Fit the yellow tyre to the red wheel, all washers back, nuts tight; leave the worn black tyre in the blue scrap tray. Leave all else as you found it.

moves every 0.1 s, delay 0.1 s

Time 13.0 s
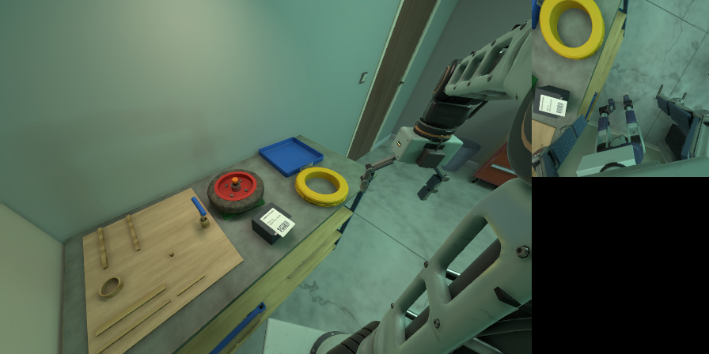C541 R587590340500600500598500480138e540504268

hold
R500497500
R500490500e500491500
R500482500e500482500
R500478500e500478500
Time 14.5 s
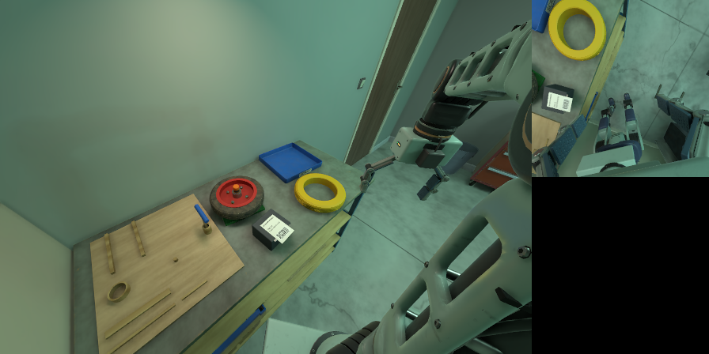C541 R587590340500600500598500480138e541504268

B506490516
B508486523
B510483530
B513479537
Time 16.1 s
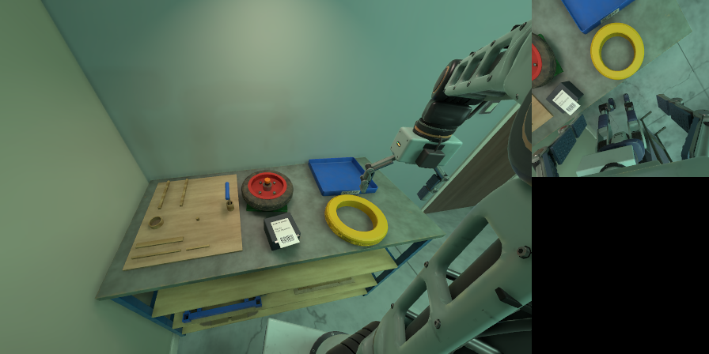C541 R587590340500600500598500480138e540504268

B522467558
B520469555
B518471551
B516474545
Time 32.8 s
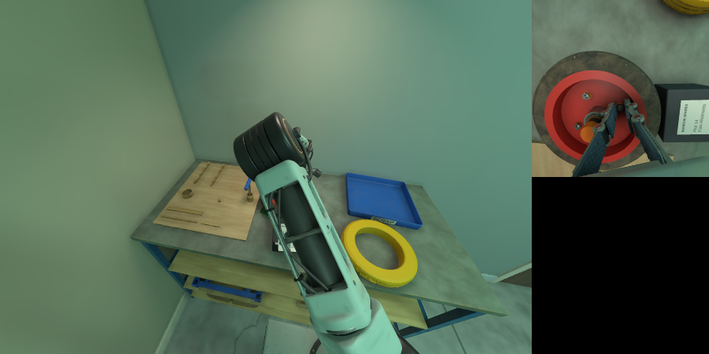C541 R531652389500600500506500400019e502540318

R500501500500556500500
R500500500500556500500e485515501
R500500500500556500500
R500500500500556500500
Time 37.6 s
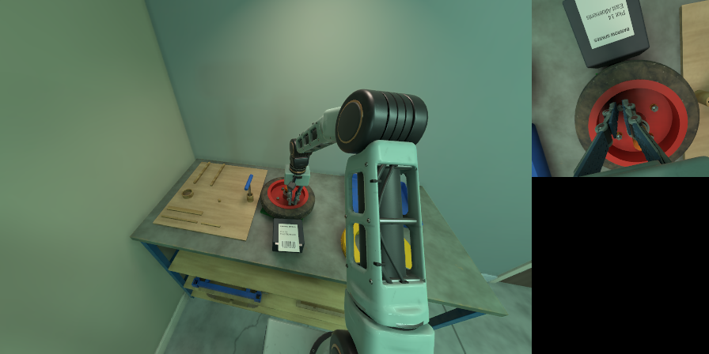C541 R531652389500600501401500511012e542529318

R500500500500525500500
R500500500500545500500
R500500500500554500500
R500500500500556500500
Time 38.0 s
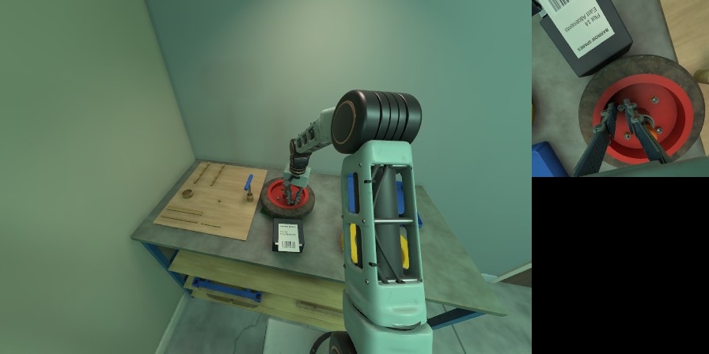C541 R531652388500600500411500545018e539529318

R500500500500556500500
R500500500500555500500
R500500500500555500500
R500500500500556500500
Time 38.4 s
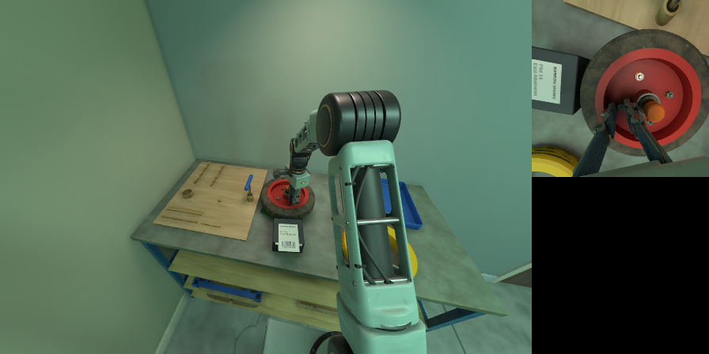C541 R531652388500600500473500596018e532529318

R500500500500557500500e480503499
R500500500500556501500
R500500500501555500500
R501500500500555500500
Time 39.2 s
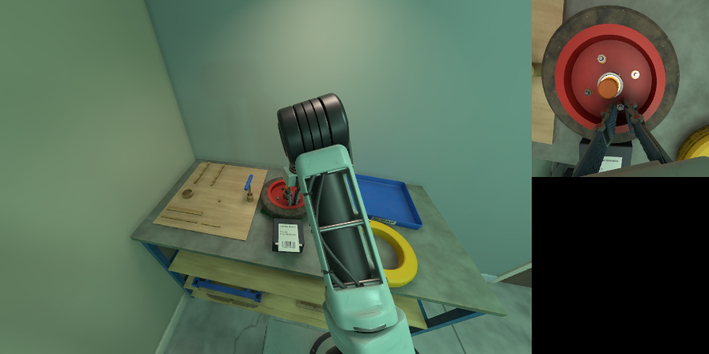C541 R531652389500600500599500516018e517532318

R500500500501556500500e481508498
R500500500501556500500
R500500499500556501500
R500500500500555501500
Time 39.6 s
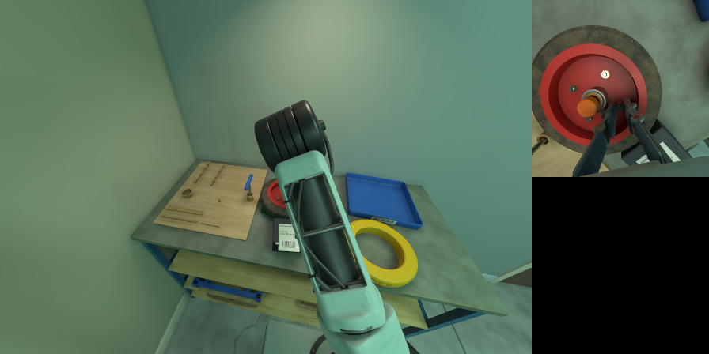C541 R531652389500600500578500438018e510535317

R500500500500556500500e480511500
R500500500500556500500
R499500500500556500500
R501500500500556500500
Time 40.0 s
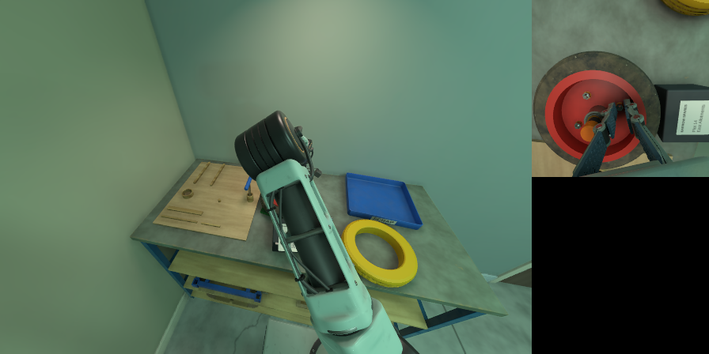C541 R531652389500600500507500400018e502540318

R500500500501556500500e482514500
R500501500501556500500
R500501500500555500500
R501500500500555500500
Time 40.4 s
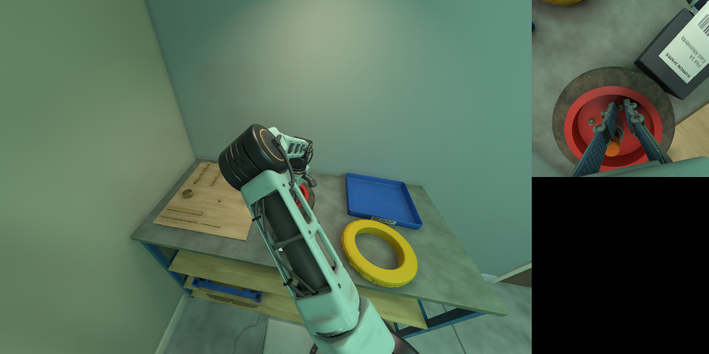C541 R531652389500600501430500429018e495545318

R500500500500556500500e486515500
R499500500500552500500
R499500500500533500500
hold
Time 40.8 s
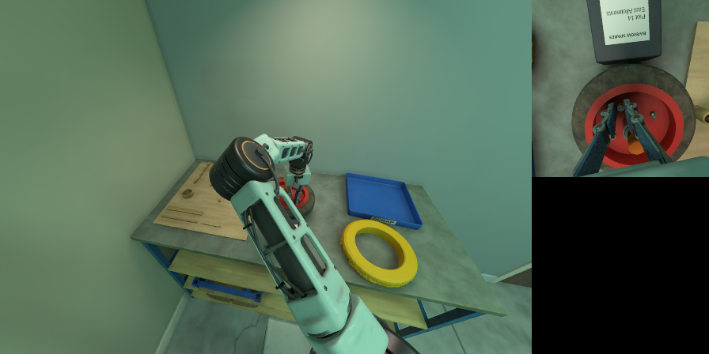C541 R531652389500600500400500501018e490551318

hold
R501500500500500500500
R501500500500500500496
R500500500500499500500
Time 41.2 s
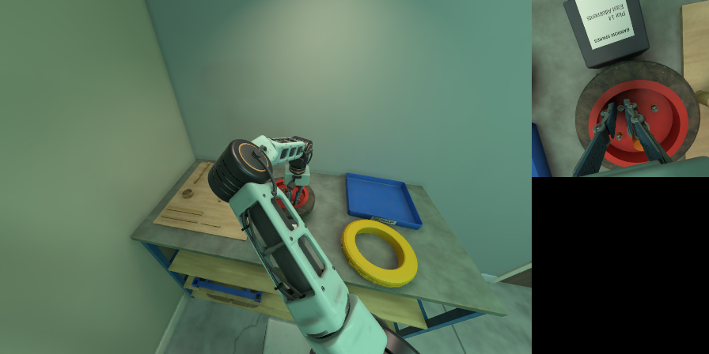C541 R531652389500600500401500512018e489552318

R500500500500494500483
R500500500500475500500
R500500500500455500500e508490499
R500500500500446500500
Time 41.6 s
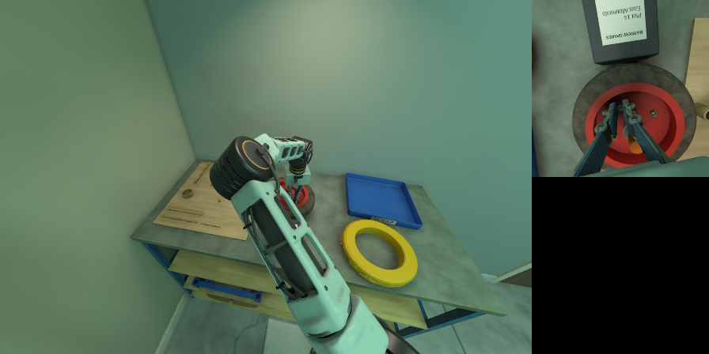C541 R531652389500600500401500486012e490550318

R500500500500444500500
R500500500499444500500
R500500500499444500500e513488500
R499500500500445500500
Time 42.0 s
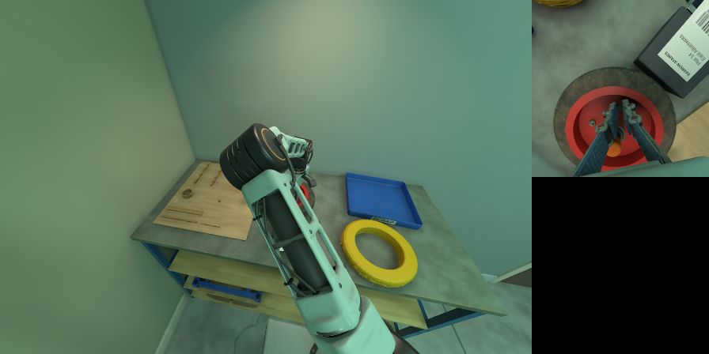C541 R531652389500600500444500417012e496544318

R499500499500445500500
R499500499499445500500
R499500499499445499500
R499500499499443499500e515491500
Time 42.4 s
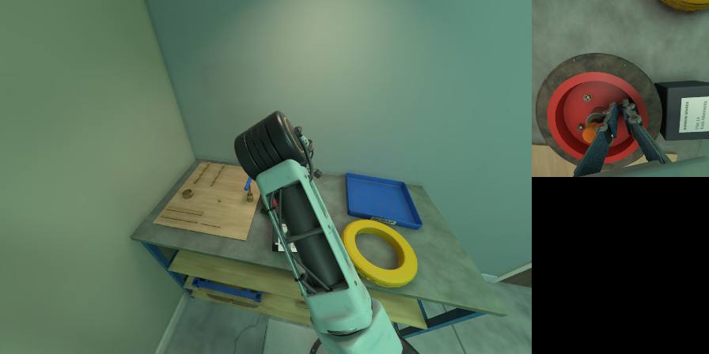C541 R532652389500600501523501403012e503539317

R499500499499444500500
R499500498499444500500
R499500498499444500500e516493500
R500500498499444500500
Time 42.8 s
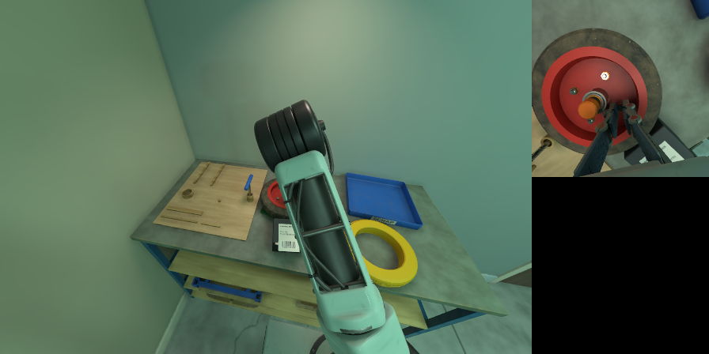C541 R531652389500600501588500452012e510535317

R500500498499445499500
R500500498499445499500
R500500498499444499500
R500500498499445499500e515496501
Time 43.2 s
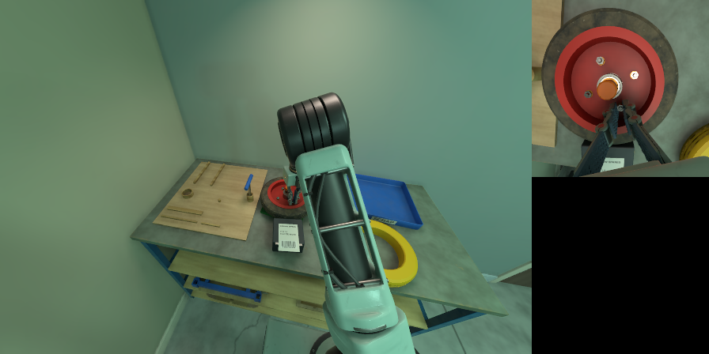C541 R531652389500600501595500533012e518532317

R501500498499444499500
R501500498499445499500
R501500498499444499500
R501500498499445499500
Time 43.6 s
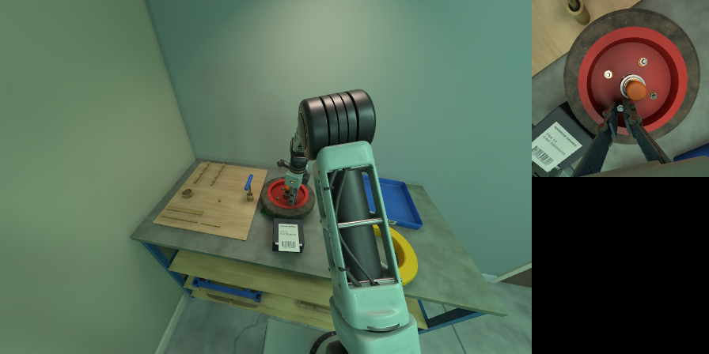C541 R531652389500600501539499592012e526530318

R501500498499445499500e514499501
R501501499499444499500
R501501499500444499500
R501501499500445500500
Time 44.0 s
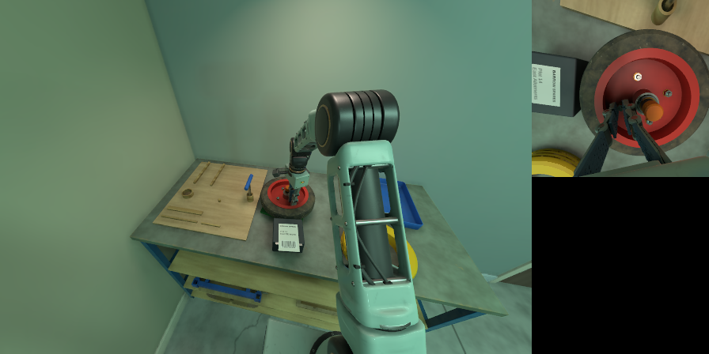C541 R531652389500600500458500591012e533529318

R501501500499444500500
R501501500500445499500e514501502
R501501500500449499500
R500501500500468500500
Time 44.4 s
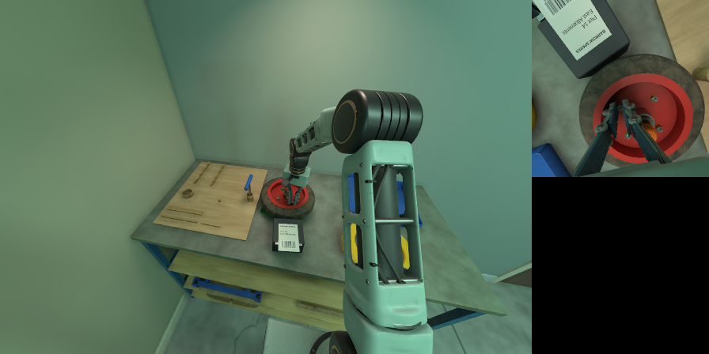C541 R531652389500600500405500530012e540529318

R500501500500488500500
hold
hold
R500500500500501500510
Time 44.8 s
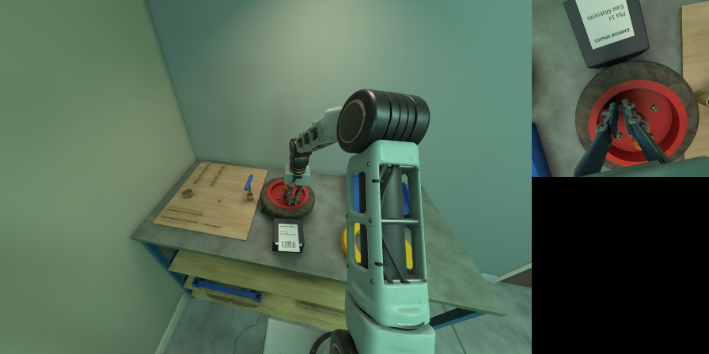C541 R531652389500600500401500511012e543529319

R500500500500506500506
R500500500500525500500
R500500500500545500500
R500500500500554500500
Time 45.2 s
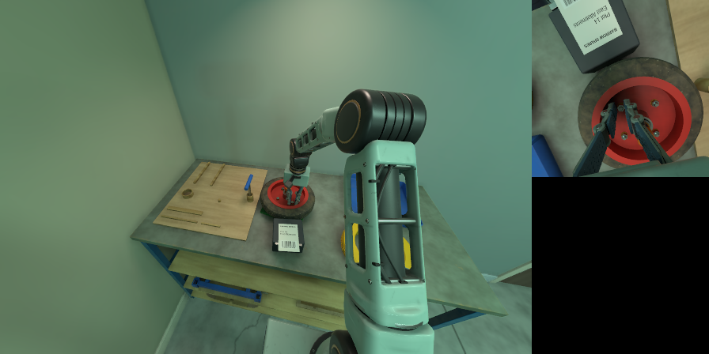C541 R531652388500600500407500536018e542529318

R500500500500555500500
R500499500500556500500
R500499501500556500500
R500500501501556500500
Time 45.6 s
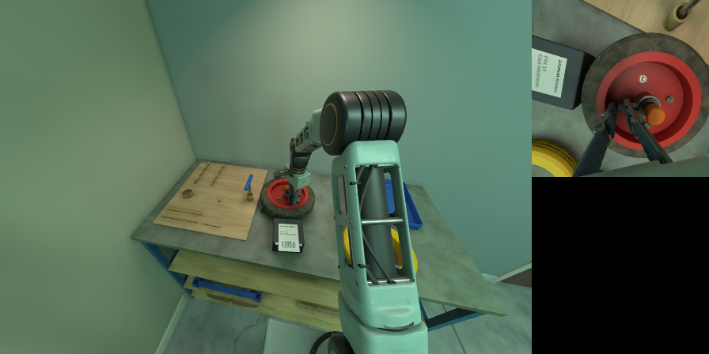C541 R531652388500600500464500593018e535529318

R500501500500556500500
R500500499500555501500
R500500500500555500500e480503499
R500500500500556500500
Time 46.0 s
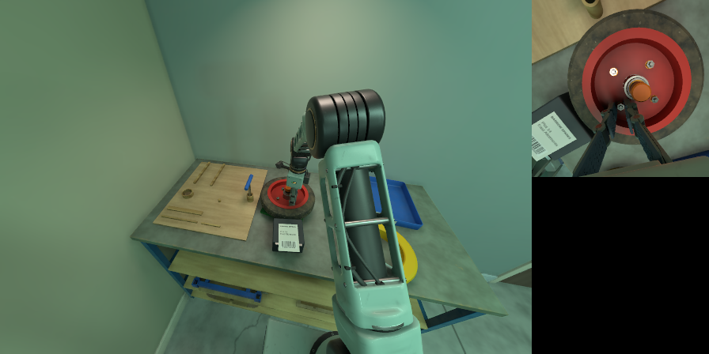C541 R532652388500600500544500590018e528529318

R499500500500556500500
R500500500500556500500
R500500500500556500500
R500500500501555500500e480506499
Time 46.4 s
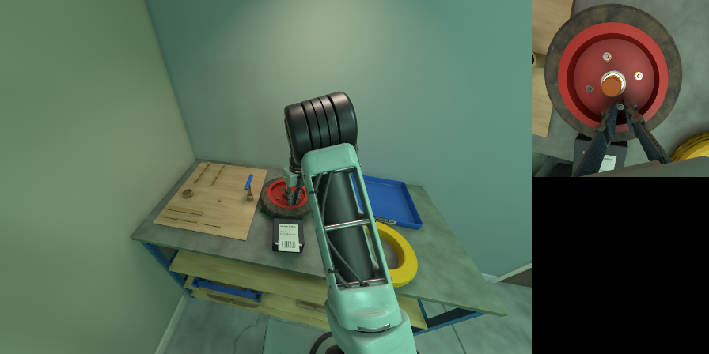C541 R531652389500600500596500527018e520531318

R500501500500555500500
R500500500500556500500
R501500500501555500500
R500500499501556500500
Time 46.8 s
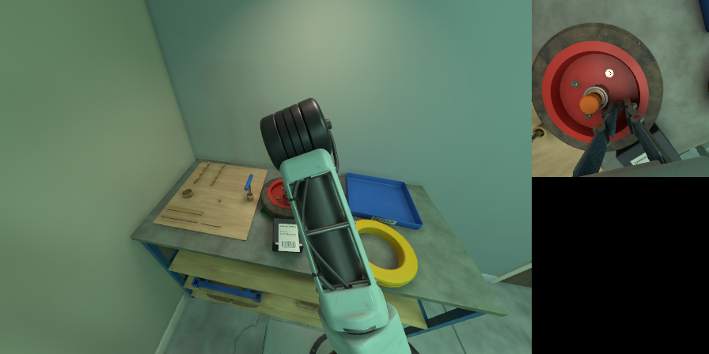C541 R531652389500600500584500446018e512534317

R500500500500556501500e481510500
R500501501500556501500
R500501500500555500500
R500500499500555500500
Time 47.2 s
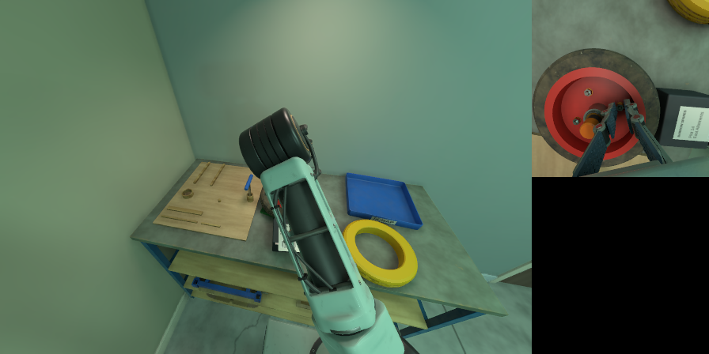C541 R531652389500600500517500401018e505538317

R500500500500556500500
R500500500500555500500e483514500
R500500500501555500500
R500500500501555500500
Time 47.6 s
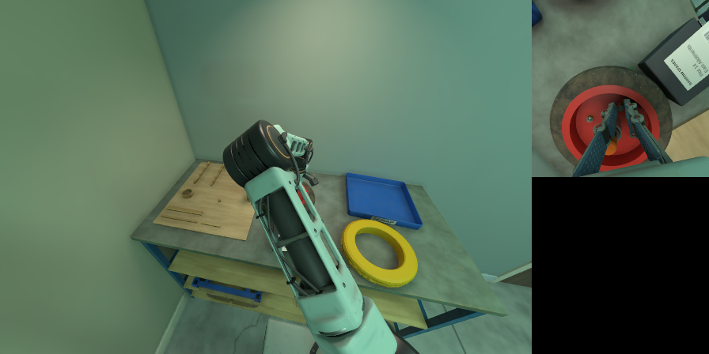C541 R531652388500600500439500421018e498543317

R500500500500556500500
R500501500500556500500e486515501
R499501500500552500500
R500500500500532500500
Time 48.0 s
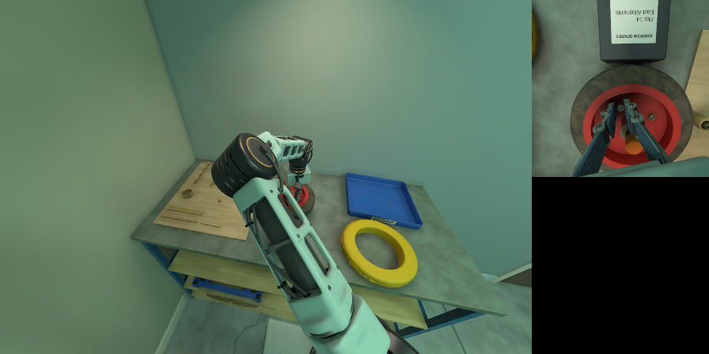C541 R531652389500600500400500492018e492548317

hold
R501500500500502500500
hold
R500500500
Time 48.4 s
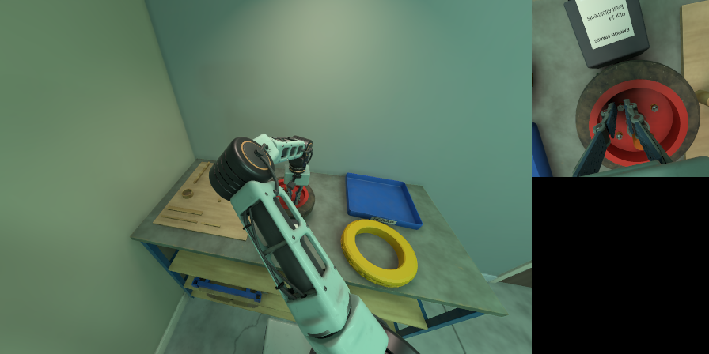C541 R531652389500600500401500512018e490551318

R500500500500499500496
hold
R500500500500494500482
R500500500500476500500e503495499
R500500500500456500500
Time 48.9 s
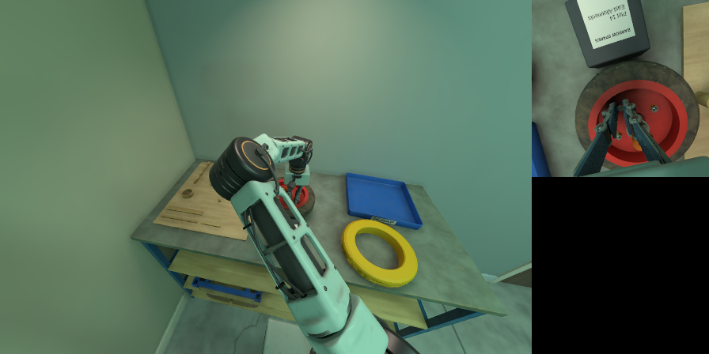C541 R531652389500600500400500508013e490550318

R500500500500447500500
R500500500500445500500e513487499
R500500500500446500500
R500500500499445500500
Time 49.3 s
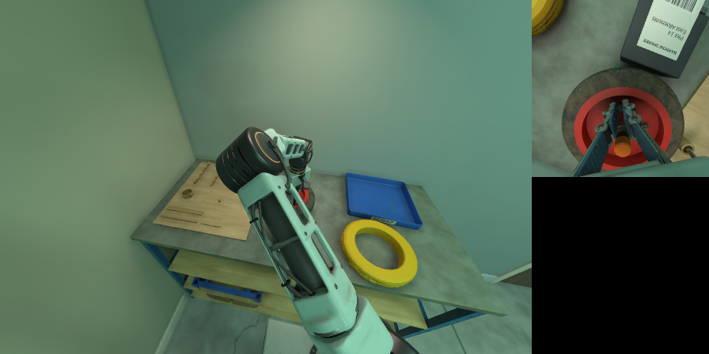C541 R531652389500600500420500440012e495545317

R500500500499446500500
R499500499500445500500e514489500
R499500499500446500500
R499500499499445499500
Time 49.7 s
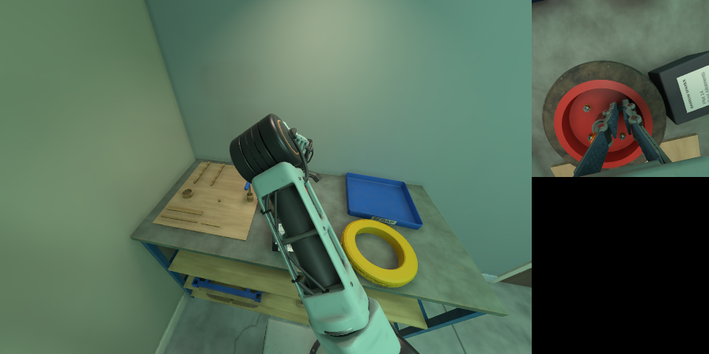C541 R531652389500600501488501401012e501540317

R499500499499445499500
R499500498499445500500
R499500498499446500500
R500500498499446500500e515493501
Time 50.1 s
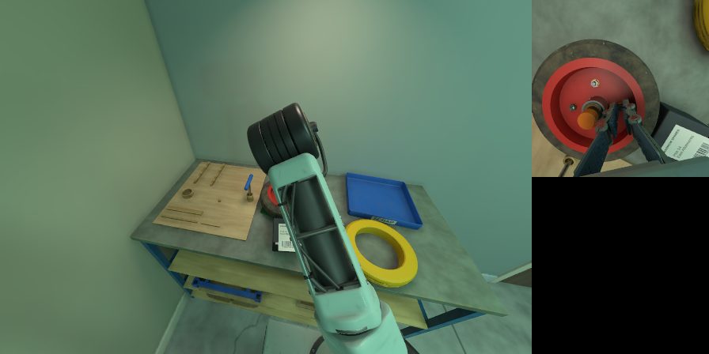C541 R531652389500600501565500424012e509535317

R500500498499446500500
R500500498499446499500
R500500498499446499500
R500500498499445499500
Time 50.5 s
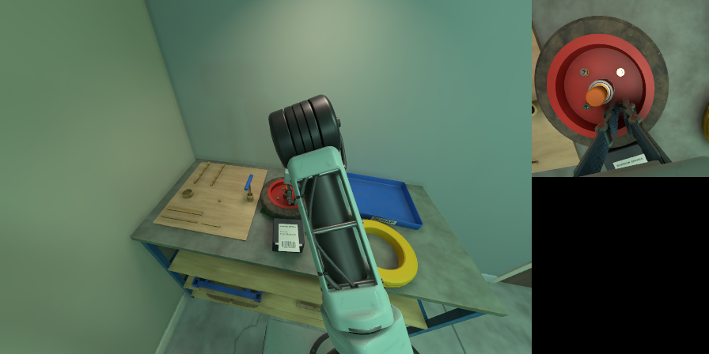C541 R531652389500600501600500494012e516532317

R500500498499446499500e515497501
R501500498499445499500
R501500498499446499500
R501500498499446499500
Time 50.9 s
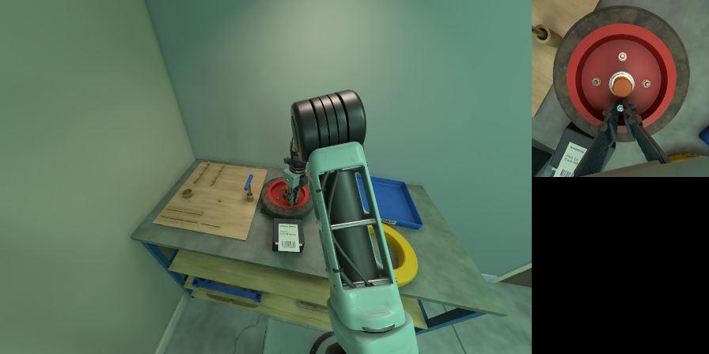C541 R531651389500600501572499569012e524530317

R501500498499446499500
R501500498499445499500e513498501
R501500498499446499500
R501500499500446499500
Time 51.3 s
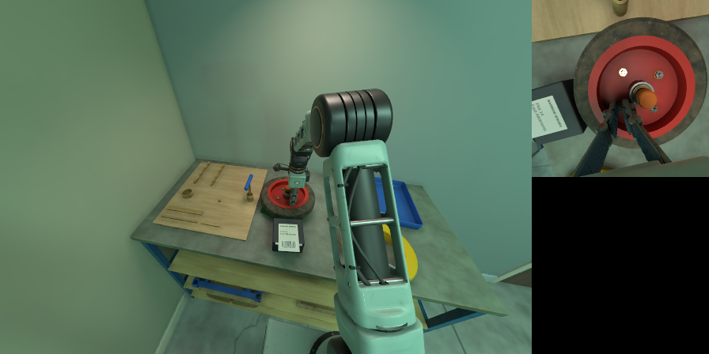C541 R531652389500600501499499600012e531529318

R501500499500446499500
R501500499499445499500
R501500499500446499500
R501500499500450500500e513501500
